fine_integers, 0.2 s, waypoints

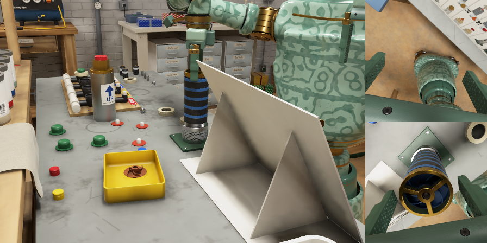R 508 -223 209, 0 0 -100, -85 -53 0, 86. L 526 220 305, 0 0 -100, 0 -100 0, 110. Base. Camera 1263 372 430, -71 -61 -36, -65 76 1
50806,-22334,20886,27444,-15245,86,8636,52628,21983,30527,-31415,-10,23,11000,0,0,0

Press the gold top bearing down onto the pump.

50808,-22362,23995,27505,-15118,120,8636,52612,21992,30525,-31416,-10,12,11000,3,1,2
